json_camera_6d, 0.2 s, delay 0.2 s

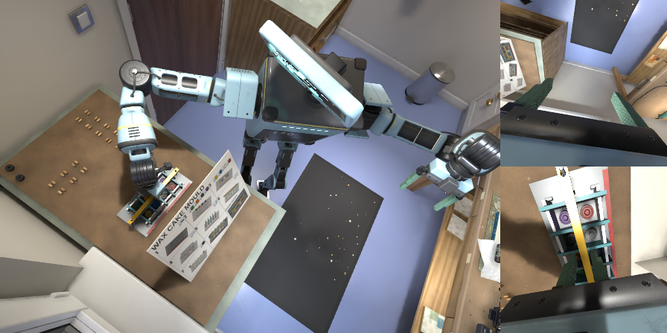R -372 99 1034, -17 39 90, 82 56 -9, 26. L 530 91 832, -33 62 71, 84 53 -7, 110. Base. Camera 1974, 18 -39 -90
{"right": {"position": [-0.372, 0.099, 1.034], "rotation": [0.540, -0.730, 0.420, 0.824, 0.559, -0.087], "gripper": 0.026}, "left": {"position": [0.530, 0.091, 0.832], "rotation": [0.422, -0.575, 0.701, 0.843, 0.533, -0.071], "gripper": 0.110}, "base": [0.000, 0.000, 0.000]}

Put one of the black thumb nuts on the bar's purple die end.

{"right": {"position": [-0.371, 0.099, 1.034], "rotation": [0.540, -0.730, 0.419, 0.824, 0.560, -0.087], "gripper": 0.026}, "left": {"position": [0.530, 0.091, 0.832], "rotation": [0.422, -0.575, 0.701, 0.843, 0.533, -0.071], "gripper": 0.110}, "base": [-0.002, -0.004, 0.000]}
